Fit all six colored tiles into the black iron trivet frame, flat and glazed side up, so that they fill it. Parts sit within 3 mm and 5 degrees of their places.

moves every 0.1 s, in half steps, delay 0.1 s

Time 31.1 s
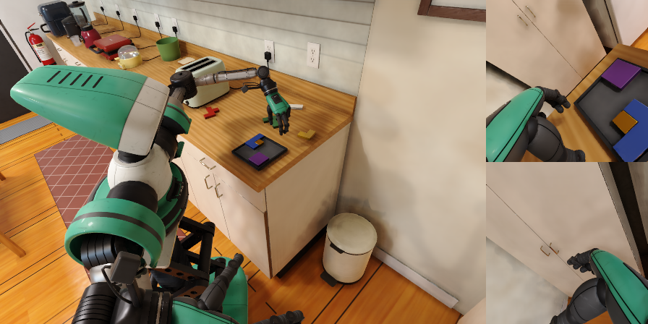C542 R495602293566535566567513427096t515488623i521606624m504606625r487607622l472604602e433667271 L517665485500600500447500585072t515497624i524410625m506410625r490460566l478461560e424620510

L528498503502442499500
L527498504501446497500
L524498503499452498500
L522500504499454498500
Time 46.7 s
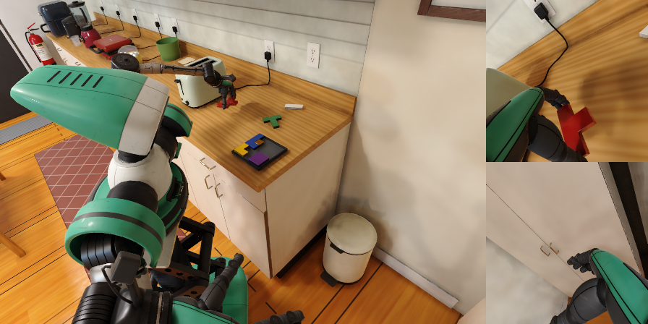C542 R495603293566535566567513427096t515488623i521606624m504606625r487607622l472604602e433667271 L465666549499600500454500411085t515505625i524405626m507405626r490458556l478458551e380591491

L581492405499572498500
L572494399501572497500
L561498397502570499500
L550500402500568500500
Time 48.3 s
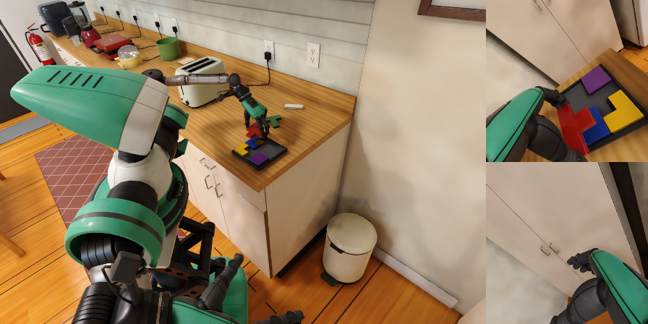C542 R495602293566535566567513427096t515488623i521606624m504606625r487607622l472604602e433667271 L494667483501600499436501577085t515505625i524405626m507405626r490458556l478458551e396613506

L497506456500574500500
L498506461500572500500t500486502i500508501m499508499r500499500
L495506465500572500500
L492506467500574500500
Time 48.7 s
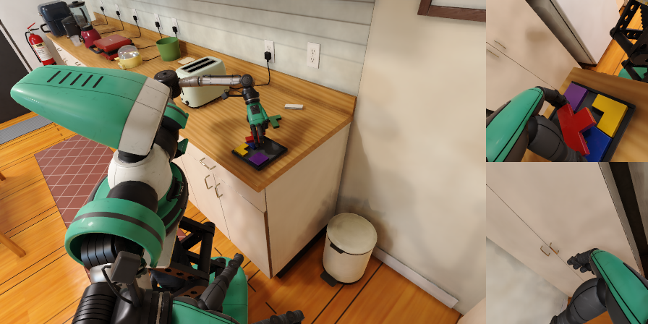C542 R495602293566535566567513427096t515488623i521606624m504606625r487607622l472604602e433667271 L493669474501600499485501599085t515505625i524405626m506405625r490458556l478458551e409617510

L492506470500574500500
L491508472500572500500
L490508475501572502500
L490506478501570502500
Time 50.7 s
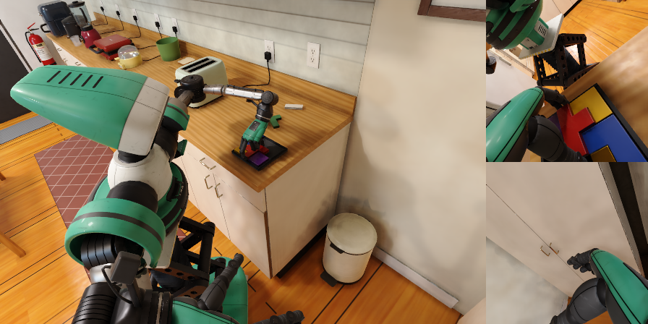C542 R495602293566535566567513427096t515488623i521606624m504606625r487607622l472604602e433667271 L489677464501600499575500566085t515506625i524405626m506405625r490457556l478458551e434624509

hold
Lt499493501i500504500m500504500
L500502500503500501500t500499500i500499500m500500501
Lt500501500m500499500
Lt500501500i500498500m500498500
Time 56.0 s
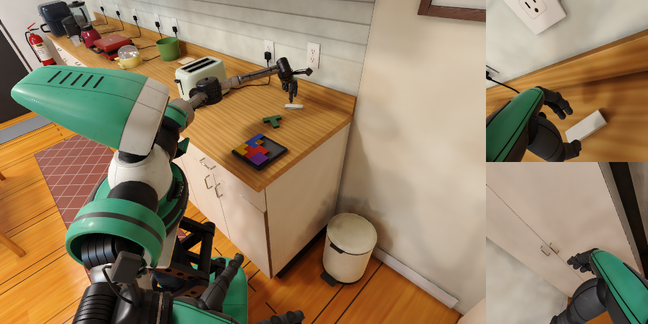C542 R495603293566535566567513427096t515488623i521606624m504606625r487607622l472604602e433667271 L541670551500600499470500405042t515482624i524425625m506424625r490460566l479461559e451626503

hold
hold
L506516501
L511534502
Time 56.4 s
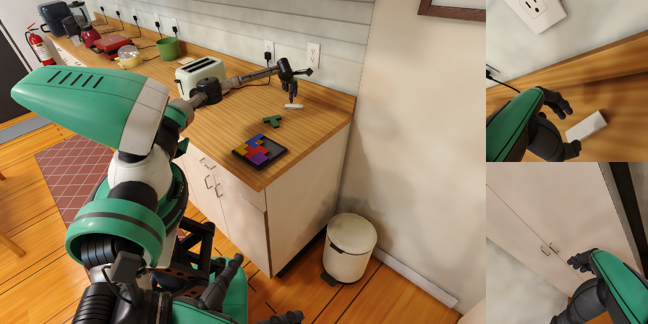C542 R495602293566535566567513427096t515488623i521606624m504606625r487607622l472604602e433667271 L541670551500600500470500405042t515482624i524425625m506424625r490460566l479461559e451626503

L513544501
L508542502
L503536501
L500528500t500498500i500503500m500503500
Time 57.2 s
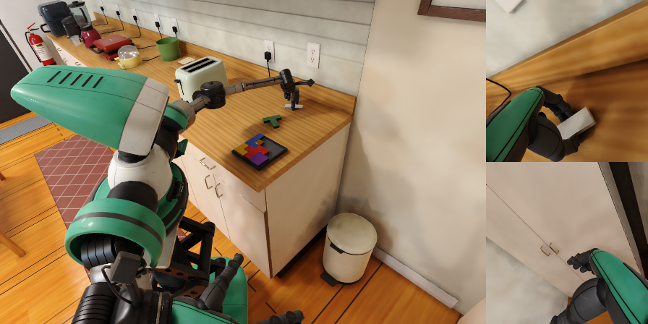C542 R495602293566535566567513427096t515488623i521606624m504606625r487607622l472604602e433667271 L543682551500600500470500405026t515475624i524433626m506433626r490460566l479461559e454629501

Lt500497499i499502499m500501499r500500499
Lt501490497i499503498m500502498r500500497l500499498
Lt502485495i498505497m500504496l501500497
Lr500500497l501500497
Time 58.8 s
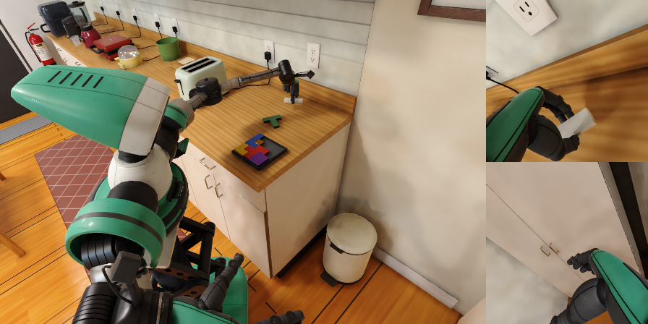C542 R495602293566535566567513427096t515488623i521606624m504606625r487607622l472604602e433667271 L542669545500600501467501406024t515474624i524435626m506435625r490459557l478459551e450626503

L463482402498516501500r499498499l500499500
L454486396498520501500
L447492393498522501500
L444496391499522503500
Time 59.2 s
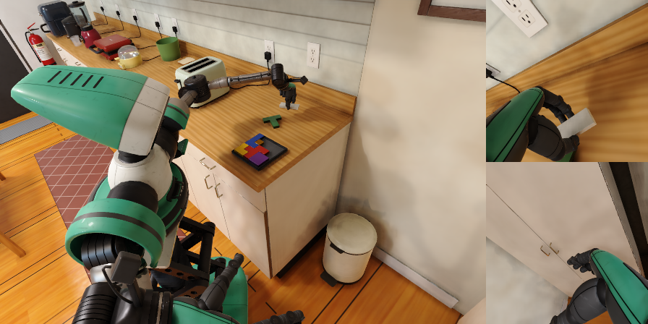C542 R495603293566535566567513427096t515488623i521606624m504606625r487607622l472604602e433667271 L533665524501600501456501410024t515474624i524435626m506435625r490457556l478458551e438624508

L440502389499524503500
L437508388498526501500
L435514389497528502500
L436520394497530502500
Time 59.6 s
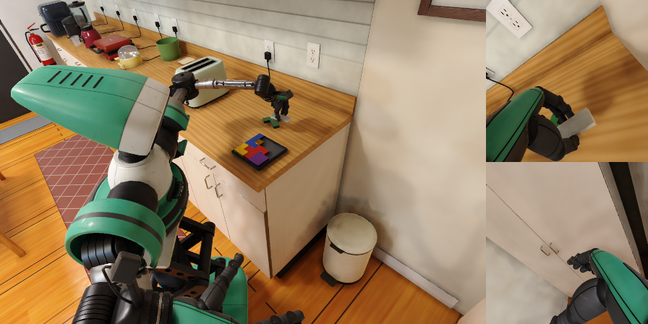C542 R495603293566535566567513427096t515488623i521606624m504606625r487607622l472604602e433667271 L521666502501600501441502419024t515474624i524435626m506435625r490457556l478458551e426621510

L443524404498528501500
L450524415499526503500e474496501
L466520439499520503500e482504502
L480514463498512501500
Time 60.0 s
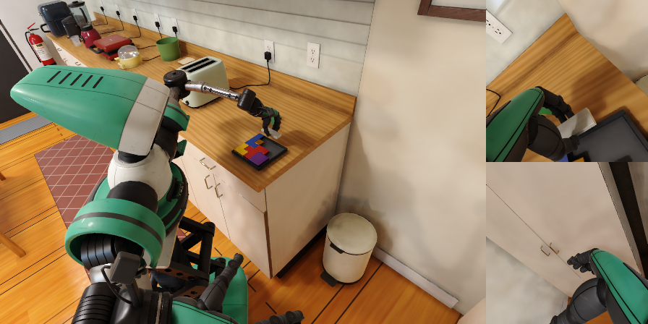C542 R495602293566535566567513427096t515488623i521606624m504606625r487607622l472604602e433667271 L509671483500600502426501432024t515474624i524435626m506435625r490457556l478458551e418619510

L491508482
L496504493498502501500
hold
hold
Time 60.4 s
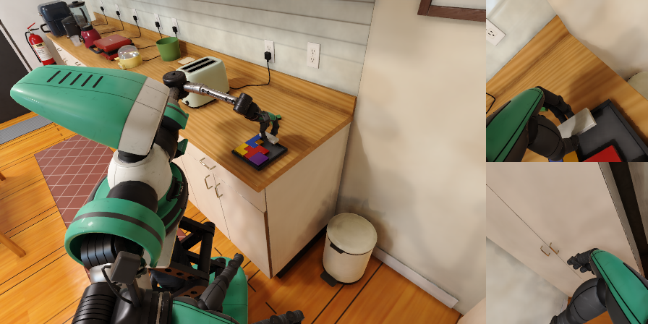C542 R495603293566535566567513427096t515488623i521606624m504606625r487607622l472604602e433667271 L507672479500600501424500435024t515474624i524435626m506435625r490457556l478458551e417619510

L500508500498500501500
L500516500
L502518499
L502516499499500498500
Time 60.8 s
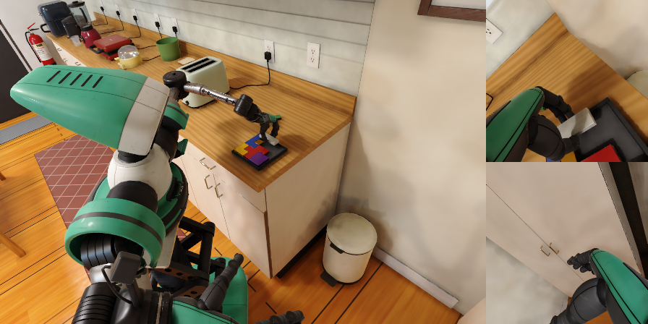C542 R495602293566535566567513427096t515488623i521606624m504606625r487607622l472604602e433667271 L507674479499600500424499435024t515474624i524435626m506435625r490457556l478458551e417619510

L499516498
L497514499
L497508499
hold
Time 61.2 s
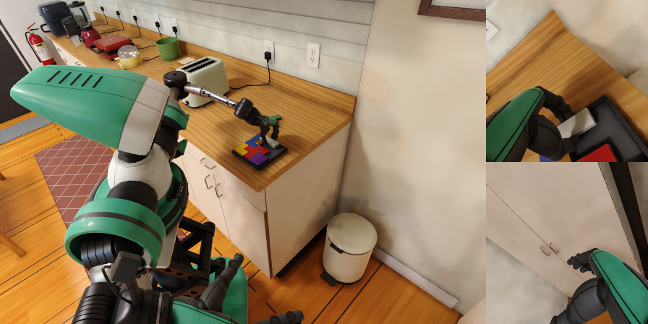C542 R495602293566535566567513427096t515488623i521606624m504606625r487607622l472604602e433667271 L507678479500600500424500435024t515474624i524435626m506435625r490457556l478458551e417619510

hold
L500502500501500502500t501488497i499506498m500505498
L500500500t500496499i500502499m500502499
L500500500501500502500t500501500i500499500m500499500
Lt500501500i500499500m500499500
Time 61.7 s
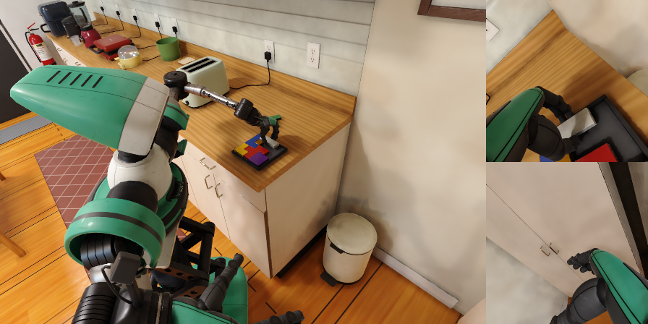C542 R495603293566535566567513427096t515488623i521606624m504606625r487607622l472604602e433667271 L507678479499600500424500435025t515475624i524435625m506435625r490457556l478458551e417619510

Lt500501500i500498500m500498500
Lt500502500i500497500m500497500
Lt500505500i500492500m500493500r500501501l500501501
Li500491500r500501502l500500503
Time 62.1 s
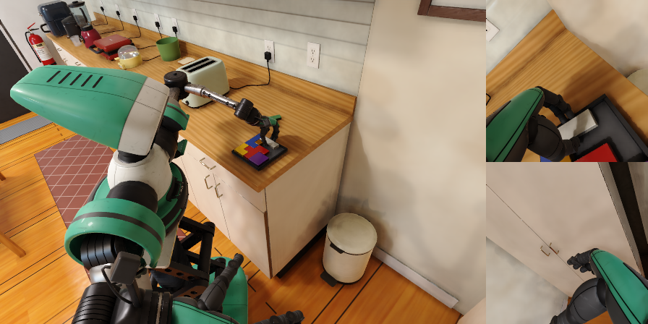C542 R495603293566535566567513427096t515488623i521606624m504606625r487607622l472604602e433667271 L507678479499600500424500435029t515477624i524433625m506432625r490457556l478458551e417619510

Lt500502500i500491500r500502506l500501504
Lt500499500i500498500r500501504l501502506
L501500502i500501500r501503504
L502500503i500503500r501502504l501500502
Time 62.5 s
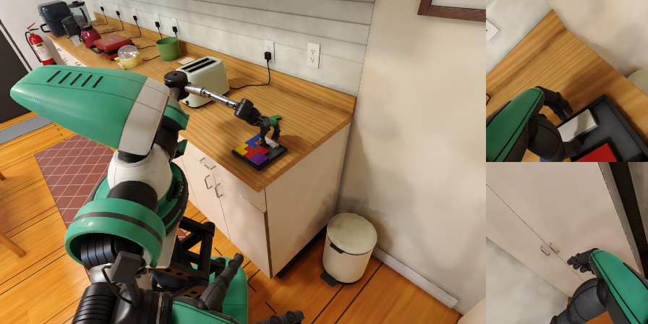C542 R495603293566535566567513427096t515488623i521606624m504606625r487607622l472604602e433667271 L507678479499600500424500435040t515481624i524424625m506427625r490459561l478459555e417619510

L503498505r500501503l500500502
L505498504
Lr500499501
Lr500499501l501501501
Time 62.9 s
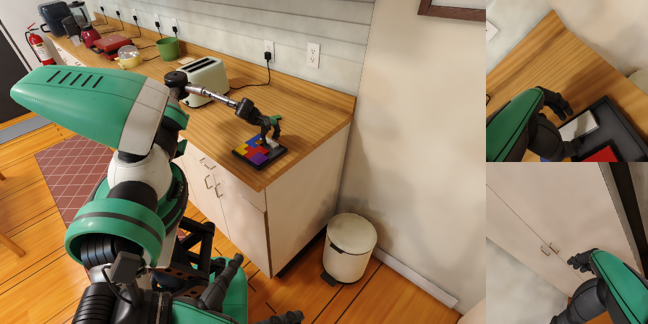C542 R495602293566535566567513427096t515488623i521606624m504606625r487607622l472604602e433667271 L508678480499600500424500435038t515480624i524427625m506426625r490461564l478460559e418619510

Lr500499501
L497500499r500500501
Lt501500500
hold
hold
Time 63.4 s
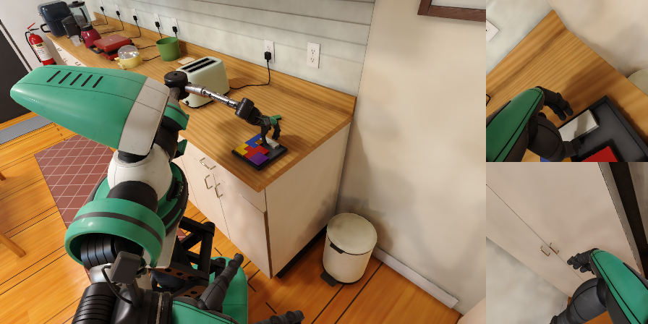C542 R495602293566535566567513427096t515488623i521606624m504606625r487607622l472604602e433667271 L508678480499600500424500435038t515480624i524427625m506426625r490460566l479461560e418619510

L499488498
L499474503500498500500t500502500i500497500m500497500
L502464518500488500500t500508500i500492500m500492500
L506462537500476500500t500513500i500487500m500487500
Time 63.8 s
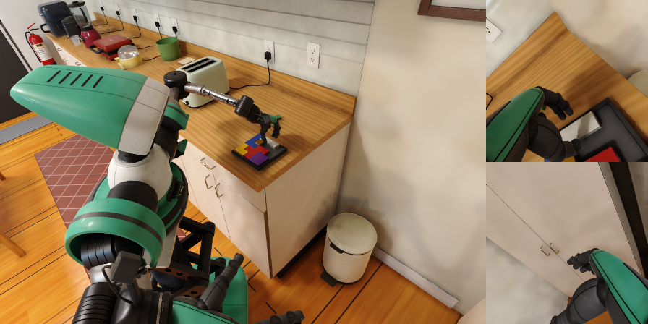C542 R495602293566535566567513427096t515488623i521606624m504606625r487607622l472604602e433667271 L508674480499600500425500434041t515481624i524425625m506425625r490460566l479461560e417619510

L509464564500460500500t500517500i500484500m500484500
L512468586500444500500t500518500i500483500m500483500
L512474593500436500500t500518499i500483500m500482500
L511482589500432500500t500513498i500488499m500487499
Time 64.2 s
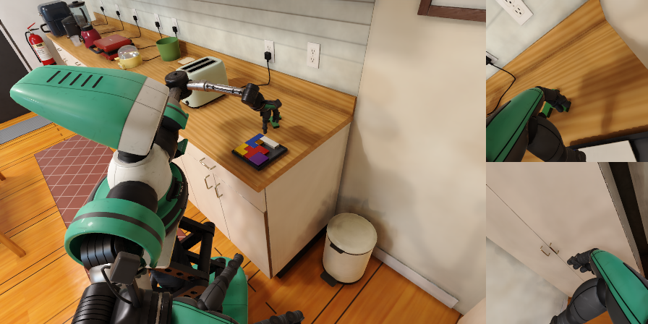C542 R495602293566535566567513427096t515488623i521606624m504606625r487607622l472604602e433667271 L510667495499600500450500413081t515501625i524405626m506405626r490460566l479461560e419619510

L506494585500432500500i500493499
L503504580500432500500t500503499
L500516572500438500500m500499500
L497522560503448501500
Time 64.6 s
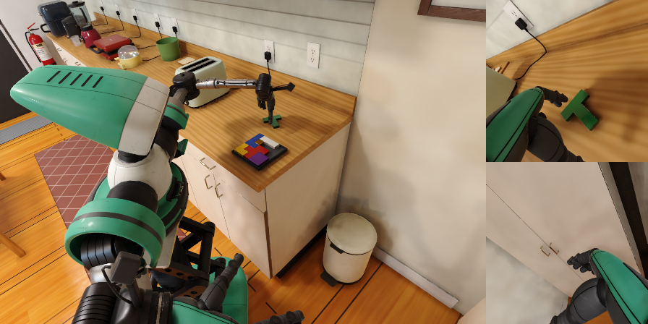C542 R495603293566535566567513427096t515488623i521606624m504606625r487607622l472604602e433667271 L511666512500600499497499400096t515511623i524395624m506395625r490460566l479461560e427621510

L495520542503464501500
L495514525502478499500
L496508512
L498502504
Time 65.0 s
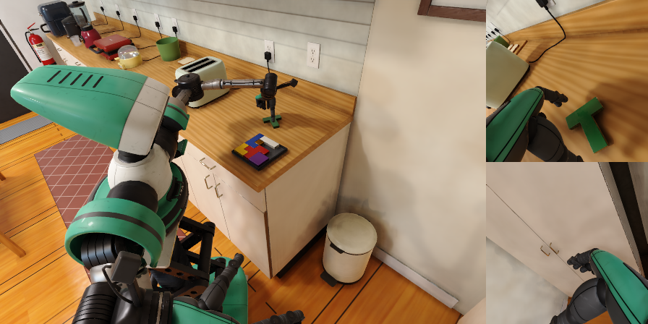C542 R495602293566535566567513427096t515488623i521606624m504606625r487607622l472604602e433667271 L510670520500600500520500402096t515512623i524395624m506394625r490460566l479461560e431623509

hold
hold
L507508503
L514520503
L521532503
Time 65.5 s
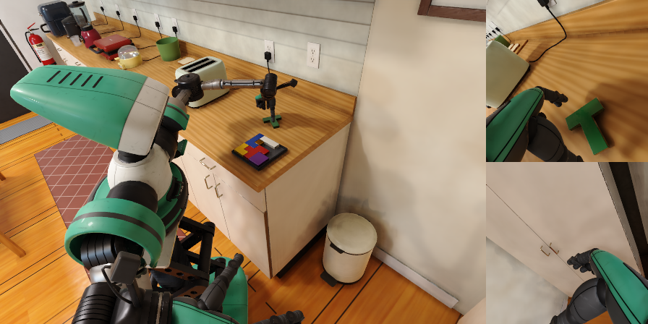C542 R495602293566535566567513427096t515488623i521606624m504606625r487607622l472604602e433667271 L511671521500600500520500402096t515512623i524395624m506394625r490460566l479461560e432623509

L523536506500498500500
L515536504
L508532502
L503524501
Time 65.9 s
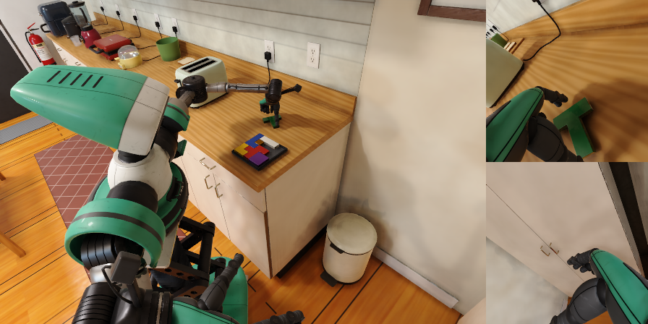C542 R496603293566535566567513427096t515488623i521606624m504606625r487607622l472604602e433667271 L515678521500600500521500402096t515512623i524395624m506394625r490460566l479461560e436625508

L500518500
L499512498
L500508500
L500504500
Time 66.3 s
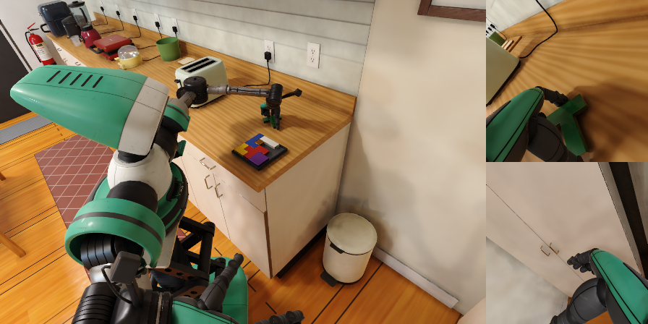C542 R495602293566535566567513427096t515488623i521606624m504606625r487607622l472604602e433667271 L515682521500600500521500402096t515512623i524395624m506394625r490460566l479461560e436626508

hold
hold
L500498500t500492502i500503501m500504501
L500494500t500490502i500505501m500506501
Lt500491501
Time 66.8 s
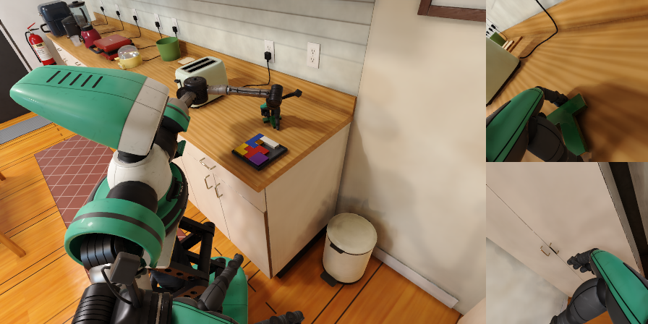C542 R495603293566535566567513427096t515488623i521606624m504606625r487607622l472604602e433667271 L515682521500600500521500402096t515510623i524395625m506395625r490460566l479461560e436626508

Lt500495500i500504500m500504500
Lt500502500i500504500m500504500
Li499500500m500499500
Lt500493501i500501501m500501500l500500499
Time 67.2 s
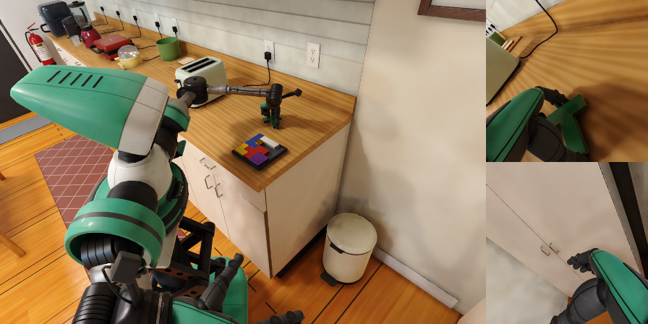C542 R495603293566535566567513427096t515488623i521606624m504606625r487607622l472604602e433667271 L515682521500600500521500402087t515504624i524401625m506401626r490460566l479461560e436626508

L500498500t500486501i500504501m500504500r500500497l500500498
Lt500482501i500507501m500507500l501500497
Li499508501m500508500r500500497
Lt500486501r500500497l501499497
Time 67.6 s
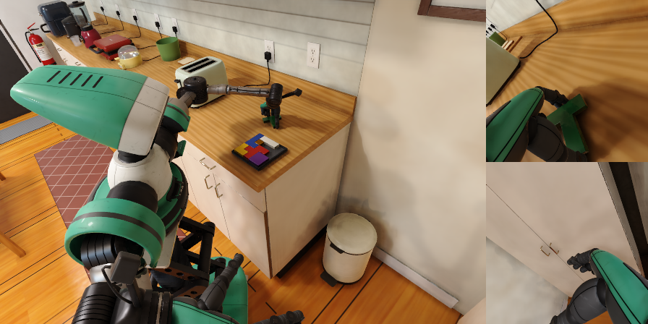C542 R495602293566535566567513427096t515488623i521606624m504606625r487607622l472604602e433667271 L515682521500600500521500402084t515501625i524401626m506401625r490460564l479461558e436626508

Lr500500497
Lr500500497l500500498
Lt501486501r500500497l500500498
L500496500
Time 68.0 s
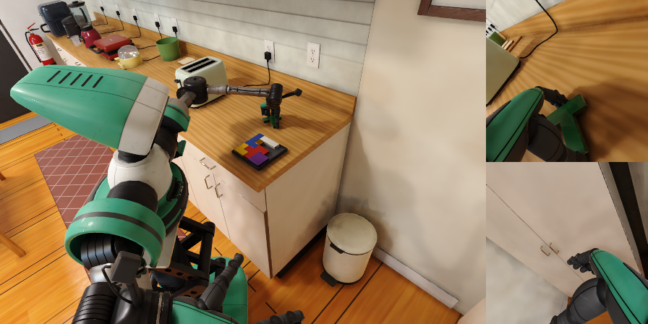C542 R495602293566535566567513427096t515488623i521606624m504606625r487607622l472604602e433667271 L515682521500600500521500402084t515501625i523401626m506401625r491460560l479461555e436626508

L500486500r500499498l500499498
L500472500
L499456498
L501444497500506500500t500486501r499499499l500499499
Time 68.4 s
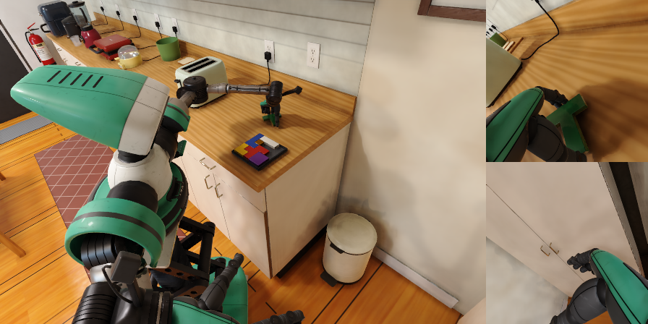C542 R495602293566535566567513427096t515488623i521606624m504606625r487607622l472604602e433667271 L515678521500600500521500402084t515501625i523401626m506401625r491459558l479460552e436625508

L508448490501526502500
L514460481501548502500
L517474474500564500500r500499499l500499499
L516482470500572500500
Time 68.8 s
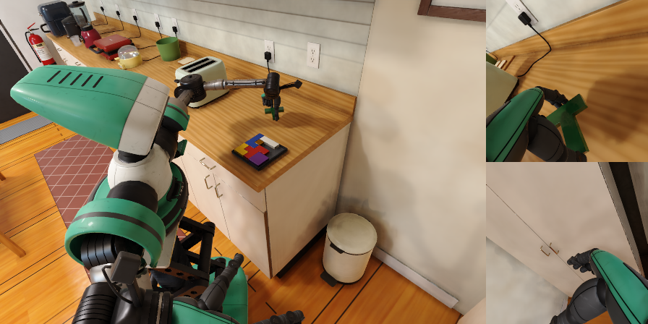C542 R495603293566535566567513427096t515488623i521606624m504606625r487607622l472604602e433667271 L517668519499600500497500400084t515501625i523401626m506401625r490459557l478459552e434624509

L514484467500574500500
L510486464499574498500
L506488462499574498500
L502490460499574498500e452492503
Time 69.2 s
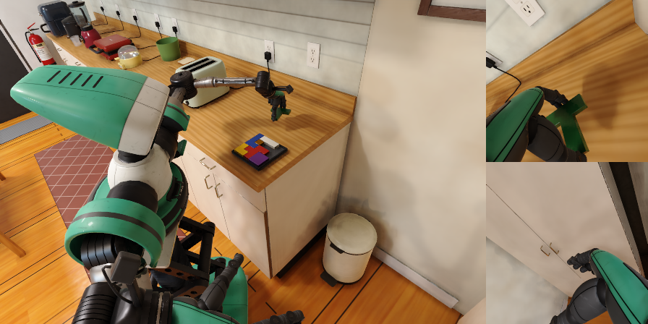C542 R495603293566535566567513427096t515488623i521606624m504606625r487607622l472604602e433667271 L520666512499600500447500415084t515501625i523401626m506401625r490458556l478458551e425620510

L497492456499572498500
L493496454499572498500
L489500455500568500500
L487500456499564498500
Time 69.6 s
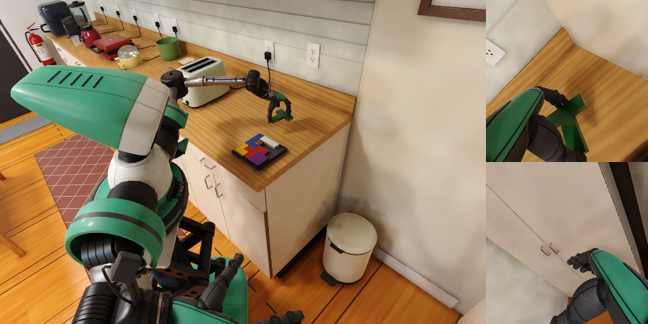C542 R495602293566535566567513427096t515488623i521606624m504606625r487607622l472604602e433667271 L519665503499600500411499454084t515501625i523401626m506401625r490458556l478458551e415618510

L484502455497560499500
L484504455497558499500
L483506453500556500500
L482508455500554500500
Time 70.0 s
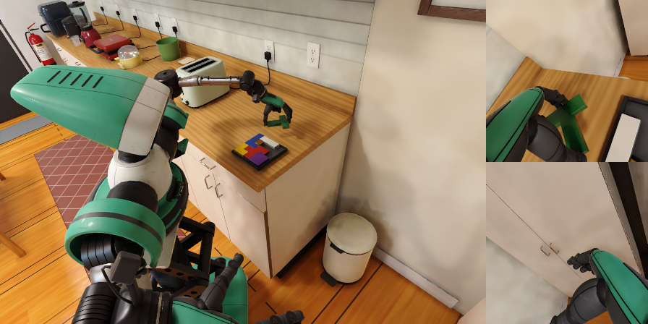C542 R495602293566535566567513427096t515488623i521606624m504606625r487607622l472604602e433667271 L516665493500600500400500496084t515501625i523401626m506401625r490458556l478458551e409617510

L480510453498552501500
L478510450498554501500e496510501
L478510445497556499500
L477512444497558499500
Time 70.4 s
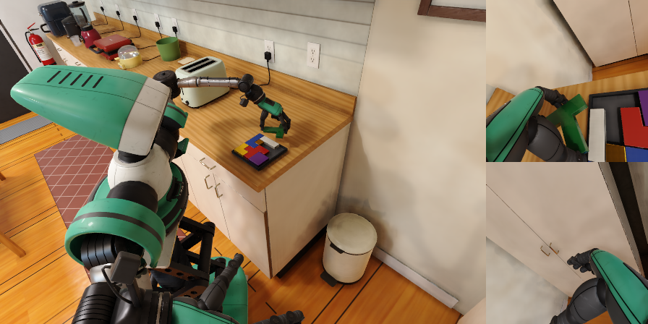C542 R495602293566535566567513427096t515488623i521606624m504606625r487607622l472604602e433667271 L512667483499600500406499535084t515501625i523401626m506401625r490458556l478458551e408617509

L475514442498558501500
L478514442500556500500
L483512456500542500500
L488508472498528501500
